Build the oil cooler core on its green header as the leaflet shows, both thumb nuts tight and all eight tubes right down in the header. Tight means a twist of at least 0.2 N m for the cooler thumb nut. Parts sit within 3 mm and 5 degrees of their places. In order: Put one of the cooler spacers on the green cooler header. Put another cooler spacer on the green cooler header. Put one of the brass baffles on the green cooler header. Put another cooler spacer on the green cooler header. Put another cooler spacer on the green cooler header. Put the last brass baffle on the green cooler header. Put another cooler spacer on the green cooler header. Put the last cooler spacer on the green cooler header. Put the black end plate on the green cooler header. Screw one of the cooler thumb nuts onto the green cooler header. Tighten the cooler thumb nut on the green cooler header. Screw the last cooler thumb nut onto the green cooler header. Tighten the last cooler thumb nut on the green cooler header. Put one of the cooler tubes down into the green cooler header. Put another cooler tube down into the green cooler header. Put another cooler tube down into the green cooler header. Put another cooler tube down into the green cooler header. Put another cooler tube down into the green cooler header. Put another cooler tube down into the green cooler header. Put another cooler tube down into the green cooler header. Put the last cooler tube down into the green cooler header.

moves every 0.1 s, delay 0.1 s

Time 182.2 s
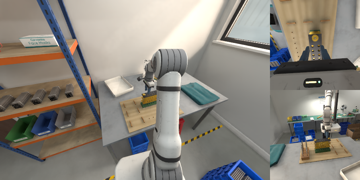C540 R532639404499600500441499581025e529537321

R527498508500455500500
R525500507500454499500
R525500507500454499500
R524501506500455500500
R524501506500455500500
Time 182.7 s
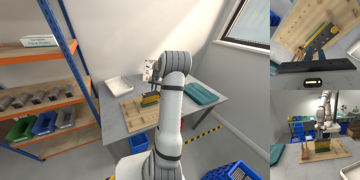C540 R544639408499600500401499517019e535539325

R523502506500455500500
R523501507500455500500
R523502507500455500500
R523502507500455499500
R524502507501455499500
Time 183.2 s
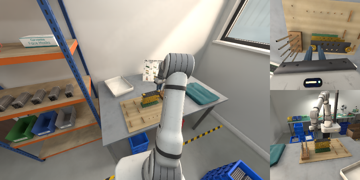C540 R557640412500600499422500437019e541543329

R525502506500454500500
R527502507500454500500
R527503508500455500500
R529505508500455500500
R529506508500459500500
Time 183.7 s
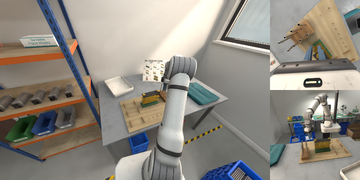C540 R572642416500600499497499400019e548548333

R527508508500466500500
R521511506501475500500
R511515503501486500500
R504516501500494499500
R501514500
